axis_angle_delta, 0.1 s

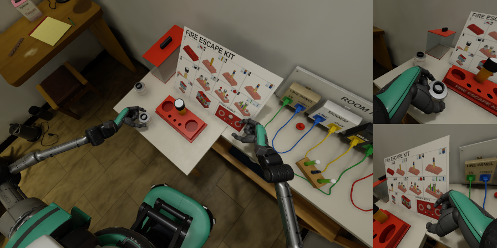R 636 -152 99, 9 78 -61, 99 -10 1, 28, tips 15 17 125, 15 76 125, 6 43 75, -10 40 66, -22 39 60. L 525 266 46, 38 -62 -69, -86 -52 -1, 39, tips 15 -9 125, 15 -83 126, 6 -44 74, -10 -40 66, -21 -39 60. Base. Camera 401 -132 754, 24 26 -94, 44 -89 -13

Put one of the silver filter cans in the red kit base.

right position: 0.0 0.0 0.0; gripper: 2.7; thumb: 0.0 0.0 -0.1; index: 0.0 0.0 0.0; middle: 0.0 0.0 0.0; ring: -0.1 0.0 0.0; little: 0.0 0.0 0.0
left position: 0.0 0.0 0.0; gripper: 3.5; thumb: 0.0 -0.2 0.0; index: 0.0 0.5 0.0; middle: 0.0 0.0 0.1; ring: 0.0 0.0 0.0; little: 0.1 0.0 0.0
base: 0.0 0.0 0.0
